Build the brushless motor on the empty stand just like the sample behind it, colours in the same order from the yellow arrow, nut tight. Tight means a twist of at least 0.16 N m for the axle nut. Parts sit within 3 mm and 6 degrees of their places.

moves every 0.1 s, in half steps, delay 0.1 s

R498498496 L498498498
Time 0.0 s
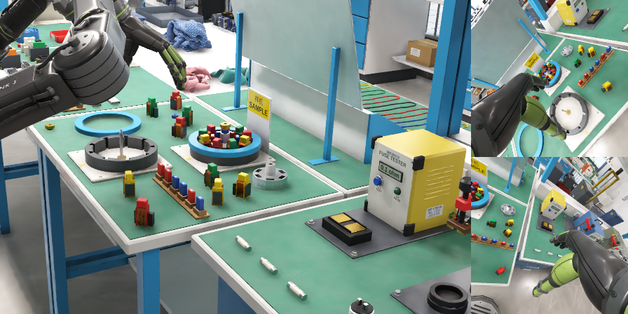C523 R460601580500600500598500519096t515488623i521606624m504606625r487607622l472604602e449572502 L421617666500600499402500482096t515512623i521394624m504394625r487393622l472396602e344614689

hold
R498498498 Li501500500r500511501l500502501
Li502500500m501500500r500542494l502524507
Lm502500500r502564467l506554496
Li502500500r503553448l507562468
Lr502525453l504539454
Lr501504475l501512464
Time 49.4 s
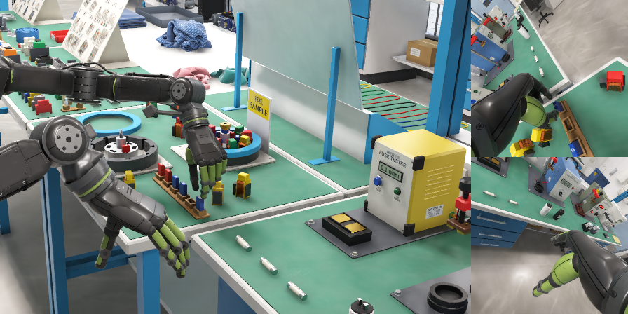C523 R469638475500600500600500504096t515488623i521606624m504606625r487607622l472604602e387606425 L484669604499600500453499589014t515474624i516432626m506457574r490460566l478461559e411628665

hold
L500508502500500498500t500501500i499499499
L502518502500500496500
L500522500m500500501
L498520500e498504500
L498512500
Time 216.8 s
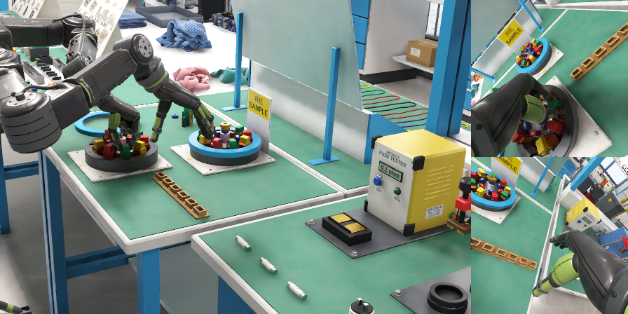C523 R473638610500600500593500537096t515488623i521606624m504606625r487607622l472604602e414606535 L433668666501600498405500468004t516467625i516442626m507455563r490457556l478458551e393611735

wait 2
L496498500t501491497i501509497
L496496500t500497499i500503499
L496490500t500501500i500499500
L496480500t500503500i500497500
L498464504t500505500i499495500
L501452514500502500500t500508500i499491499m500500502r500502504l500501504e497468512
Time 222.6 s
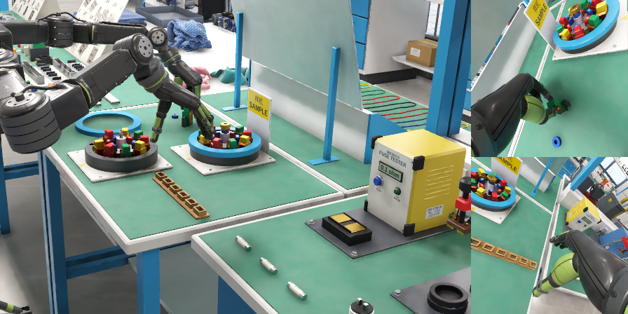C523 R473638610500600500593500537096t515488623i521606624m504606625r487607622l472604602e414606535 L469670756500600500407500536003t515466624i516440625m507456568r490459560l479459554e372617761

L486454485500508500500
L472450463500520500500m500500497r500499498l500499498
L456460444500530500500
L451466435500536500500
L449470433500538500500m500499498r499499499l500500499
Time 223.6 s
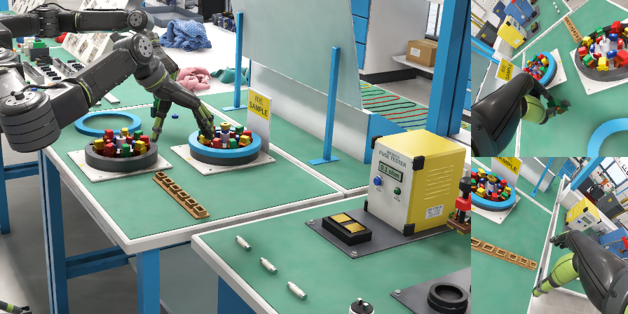C523 R473639610500600500593500537096t515488623i521606624m504606625r487607622l472604602e414606535 L448655728500600500437500578004t515466624i516440625m507455562r490458556l478458551e362612768

L449474429500538502500
L449474431498538500500
L447474429498538500500e510494495
L447476431500538502500e513492493
L449478431500538500500e517492490
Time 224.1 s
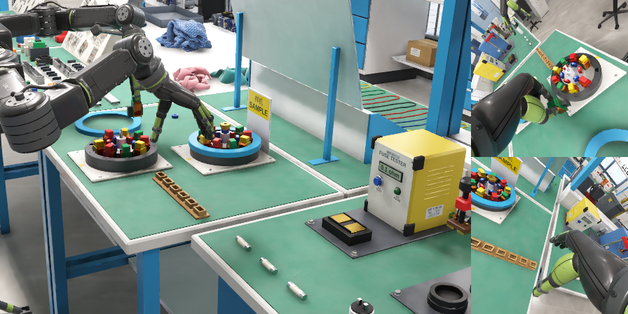C523 R473638610500600500593500537096t515488623i521606624m504606625r487607622l472604602e414606535 L433648710500600501468499595004t516466624i516440625m507455562r490457556l478459551e362611768

L449484431498538500500e519498488
L447490431498538500500e519500488
L447498431498538502500e524504483
L449504433500536502500e530506479
L456518440500532500500e524516482
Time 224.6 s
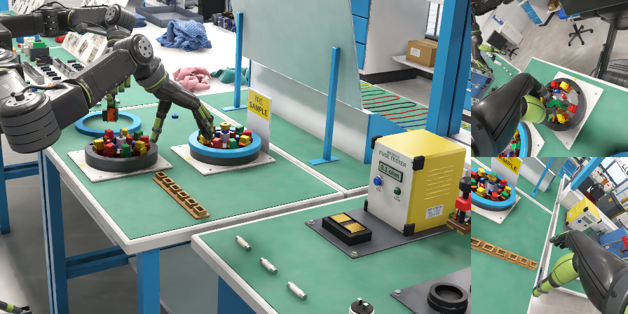C523 R473638610500600500593500537096t515488623i521606624m504606625r487607622l472604602e414606535 L419646692500600500504500600004t516466624i516440625m507455562r490457556l478459551e367611765

L463540453500526500500e519524484
L477550474498516500500e507528491
L489550491
L496530498
hold
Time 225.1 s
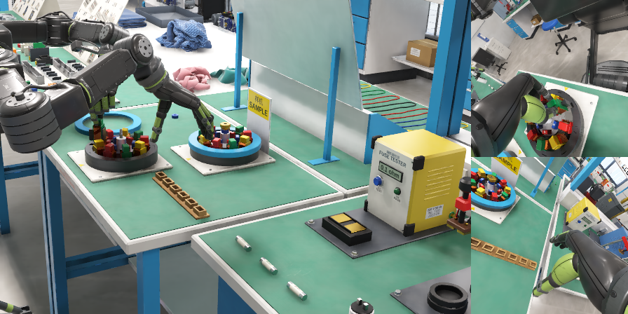C523 R473638610500600500593500537096t515488623i521606624m504606625r487607622l472604602e414606535 L413658683500600500520500598004t516466624i516440625m507455562r490457556l478459551e371616762

hold
hold
L496500502502500498500
L496506502502502496500
L496512502
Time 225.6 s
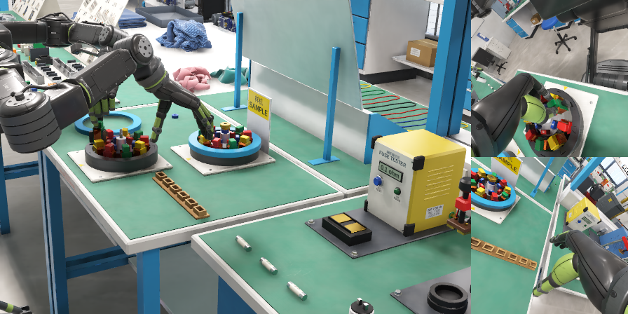C523 R473638610500600500593500537096t515488623i521606624m504606625r487607622l472604602e414606535 L413659683501600501520499598004t516466624i516440625m507455562r490457556l478459551e371617762

L498518502
L498524502
L498528500
L498528500
L498524500
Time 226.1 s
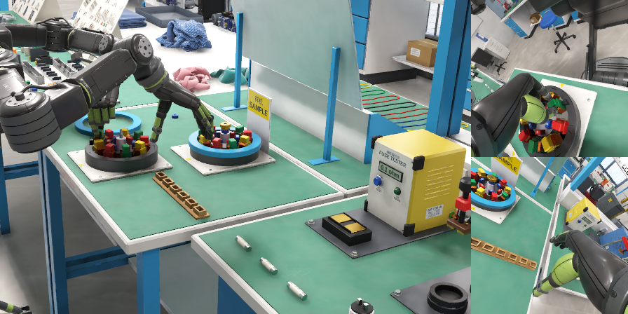C523 R473638610500600500593500537096t515488623i521606624m504606625r487607622l472604602e414606535 L413665683502600500520499598004t516466624i516440625m507455562r490457556l478459551e370621762

L496514500
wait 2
Lt500494498i501506498
L498496500t501500500i500501500
L498490500t500502500i500498500
L498482500t500504500i500496500
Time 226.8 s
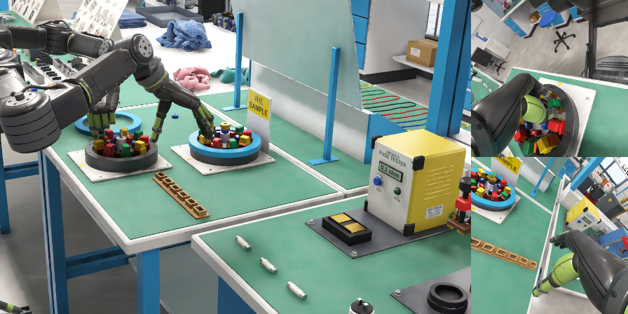C523 R473638610500600500593500537096t515488623i521606624m504606625r487607622l472604602e414606535 L413668683502600500520499598005t516467625i516440625m507455562r490457556l478459551e370623761

L496466504500498500500t500507500i500493500m500500502r500501502l500501501
L495454513500496500500t499506500i499494500m500503504r500503503l501503503e495470511
L496460539500490500500t499503500i499497500m500501506r500502506l501502505
L497474567500482500500m500500506r500501504
L495496591500476500500m500500503r500500503
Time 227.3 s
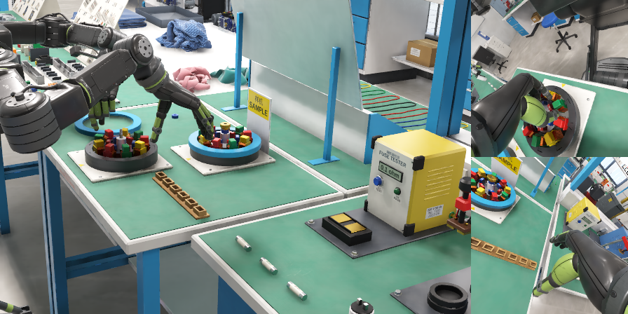C523 R473638610500600500593500537096t515488623i521606624m504606625r487607622l472604602e414606535 L413660687502600501517499599014t515474625i515432625m507457566r490460559l479461554e368618764

L494516601498474502500m500502504r500500502l500499503
L494532601498474502500m500501504r500500502
L496540599500474500500m499499504r500500502l500500503e432508527
L497544595500474500500m499499502r500500502
L497546589500476500500m500499502r500500502
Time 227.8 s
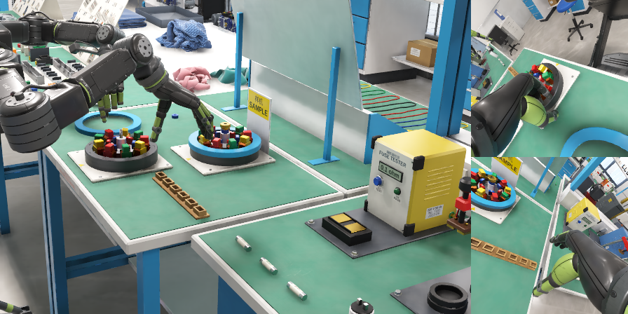C523 R473638610500600500593500537096t515488623i521606624m504606625r487607622l472604602e414606535 L413665712501600500493500600014t515474625i515433625m507457573r490460564l478460558e349619774

L495546567500482500500m500500501r500500502
L496542541502490500500
L498526518502496500500
hold
hold
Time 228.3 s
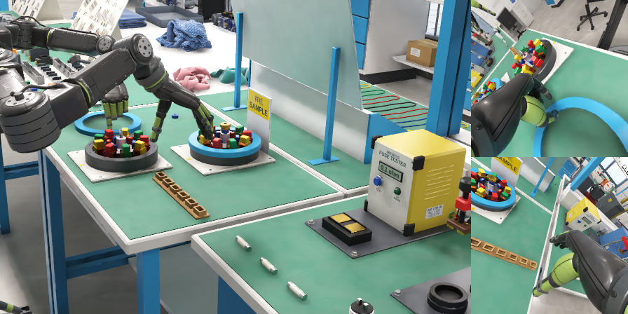C523 R473638610500600500593500537096t515488623i521606624m504606625r487607622l472604602e414606535 L413676727500600500479500598014t515474625i515433625m506457574r490460566l478461559e340623776

hold
hold
Lt500504500i500494501m500500504
Lt500516502i501484502m499496521
Lt500529501i504471501m498475543
Lt500532498i508469498m499451546
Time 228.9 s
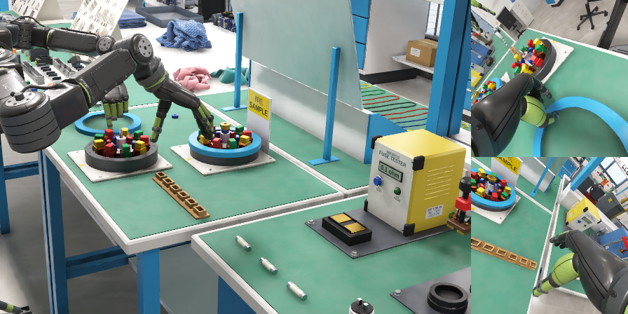C523 R473638610500600500593500537096t515488623i521606624m504606625r487607622l472604602e414606535 L413676727500600500479500598021t515478625i515426627m506457580r490460566l478461559e340623776

Lt500524496i506478496m501440529
Lt500513497i505489497m502458509
Li502496499m502480500
hold
hold
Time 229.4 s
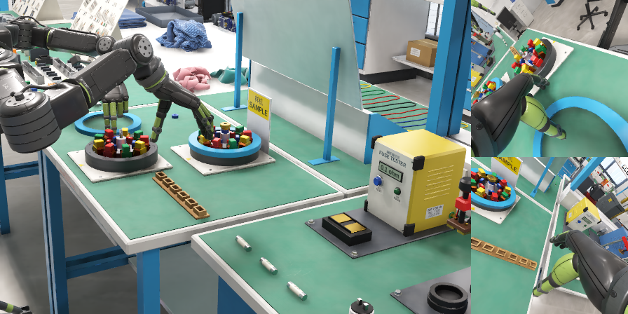C523 R473638610500600500593500537096t515488623i521606624m504606625r487607622l472604602e414606535 L413676727500600500479500598096t515512623i523394624m506395625r490460566l478461559e340623776

hold
L498502500t500490501i500511501m500510499
L498504500498500500500t500488501i500512501m500512499
L498506500t500485501i500513500m500512500
L498506500t500487500i500511500m500513500
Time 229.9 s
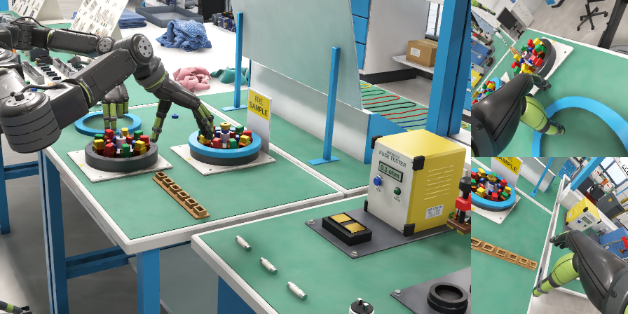C523 R473638610500600500593500537096t515488623i521606624m504606625r487607622l472604602e414606535 L413677727500600499479501598083t515502624i523405625m507404625r490460566l478461559e340624775

L498508500t500487500i500512500m500513500
L498510500t500487500i500513500m500512500
L498516500t500488500i500512500m500512500
L498522500t500490500i500510500m500511500
L498516500t500498500i500501500m500502500r500500499
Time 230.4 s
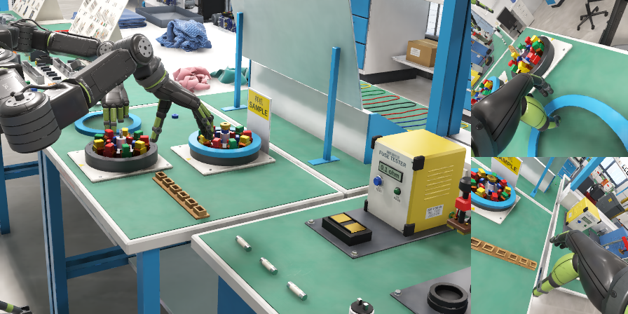C523 R473638610500600500593500537096t515488623i521606624m504606625r487607622l472604602e414606535 L414680727500600499479501598046t515483624i523423625m507422625r490460566l478461559e341625775

Lt500499500i500503500m500503500r500499500
Lt500501500i500501500m499500500r500499500
L498498500t500496500i500504500m500504500r500500499
Lt500497500i500502500m500502500r500501500
Lt501491498i500504499m500504499
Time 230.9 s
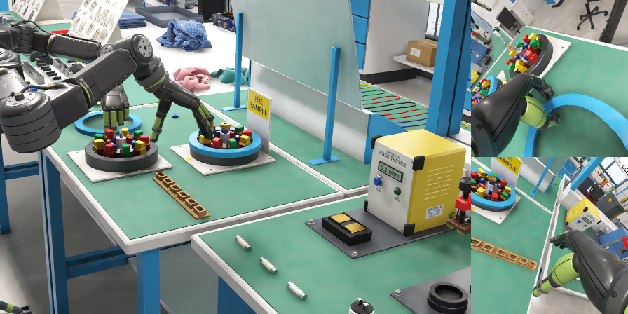C523 R473638610500600500593500537096t515488623i521606624m504606625r487607622l472604602e414606535 L414682727500600499479501598038t515480624i523428625m506427625r490459565l478461559e341626775

Lt500495500i500505500m500505500r500500501
hold
Lt499499501i500503501m500503501
Lt500497500i500505500m500504500
Lt500496500i500505500m500505500
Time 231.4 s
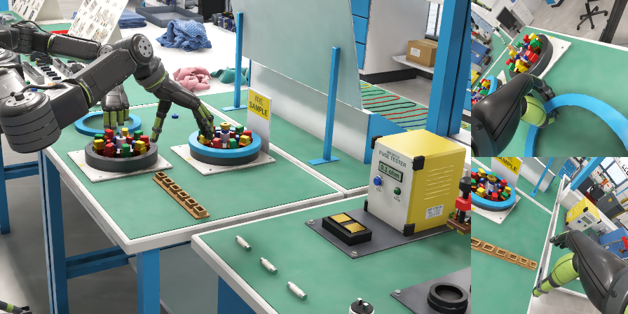C523 R473638610500600500593500537096t515488623i521606624m504606625r487607622l472604602e414606535 L414682727500600499479501598026t515474624i523433626m506432625r490460566l478461559e341626775

Lt500496500i500506500m500505500
Lt500499500i500505500m500505500
Lt500495499i500503499m500502499
Lt502479493i499510496m499509496r500500498l501500499
Lt504464484i497516493m499514492r500500497l501500497
Lt505460480i497520492m499518491
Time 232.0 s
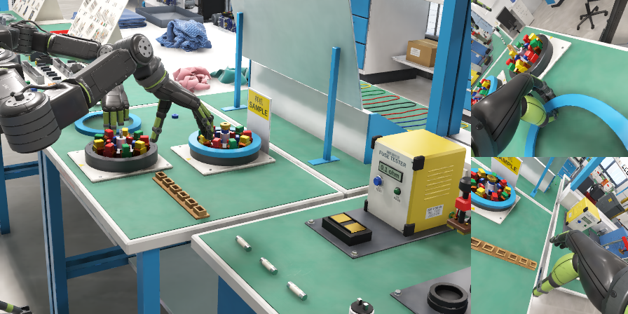C523 R473638610500600500593500537096t515488623i521606624m504606625r487607622l472604602e414606535 L414682727500600499479501598019t515472624i524438625m506438625r490460566l479461559e341626775

Lt505461481i497521492r500500497
L498486498i497521491m499518491r500500497l500500498
L500460498500498500500l500500498
L509440487502490500500r500500497l500499498e507468505
L523432466502478502500
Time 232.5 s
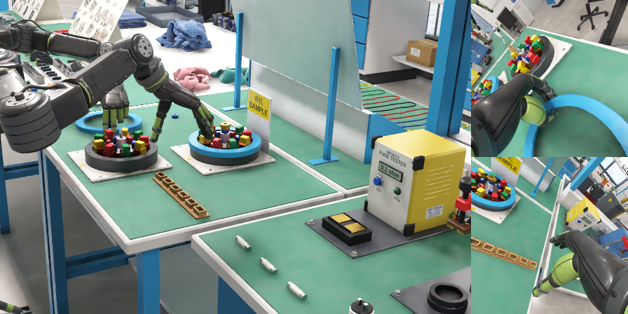C523 R473638610500600500593500537096t515488623i521606624m504606625r487607622l472604602e414606535 L414679727500600499479501598016t515470624i526439625m506438624r490460561l479461555e341625775

L539434444502466502500t506460480i495519492r500499497l500499498
L549440429504456500500
L555444422504450500500
L558446420502446502500m500517492r500499498l500499498e566460479
L560450420502446502500e579454468
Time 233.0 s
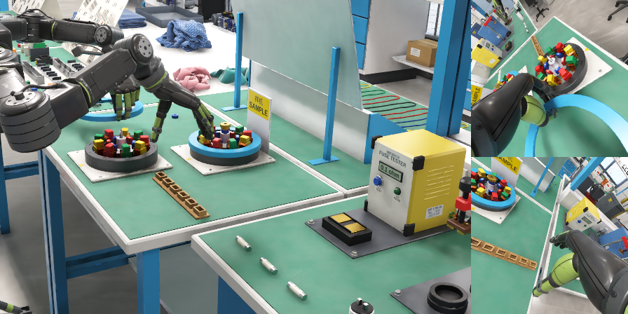C523 R473638610500600500593500537096t515488623i521606624m504606625r487607622l472604602e414606535 L424663712499600502448498586016t515470624i524439625m505439624r490459558l479459553e350617773

L558456418502446502500e582454460
L560466416502444502500i497520492r499499499
L562482415502442502500
L560502416502444502500
L557526424502446502500
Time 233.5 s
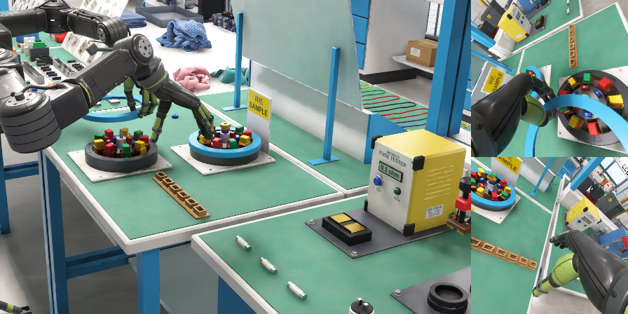C523 R473638610500600500593500537096t515488623i521606624m504606625r487607622l472604602e414606535 L440654690495600503413494549016t515470624i524439625m506439624r490458556l478458551e373606761

L542542442500458502500
L523550466500474502500
L507542489500488500500
L500520498
hold
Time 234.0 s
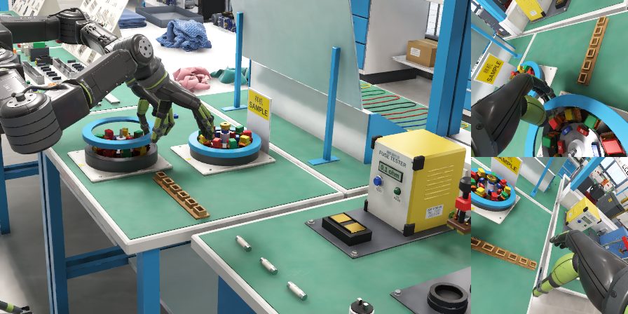C523 R473638610500600500593500537096t515488623i521606624m504606625r487607622l472604602e414606535 L450664676493600502402493520016t515470624i525439625m506439624r490458556l478458551e387610746

hold
hold
L498498502498498502500
L498498504496494504500
L496502504
